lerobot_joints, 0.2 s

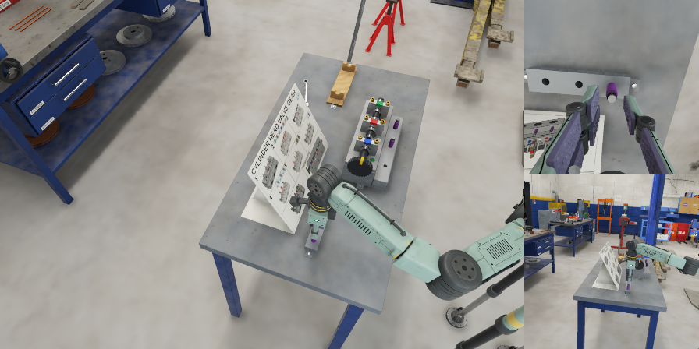R joints -77 100 81 78 -98 -101 153, 693 358 96, 0 0 -100, -41 91 1, 30. Torso joints 602. Base. Camera 431 861 1107, 42 -44 -80, -75 -66 -3
{"j1.pos": -76.9, "j2.pos": 100.3, "j3.pos": 81.2, "j4.pos": 77.7, "j5.pos": -98.1, "j6.pos": -100.9, "j7.pos": 153.2, "grip.pos": 25, "t1.pos": 601.9, "forward.pos": 0.0, "left.pos": 0.0, "turn_left.pos": 0.0}

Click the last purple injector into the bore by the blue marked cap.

{"j1.pos": -77.4, "j2.pos": 98.6, "j3.pos": 82.3, "j4.pos": 79.0, "j5.pos": -96.9, "j6.pos": -99.2, "j7.pos": 152.7, "grip.pos": 25, "t1.pos": 601.7, "forward.pos": 0.0, "left.pos": 0.0, "turn_left.pos": 0.0}
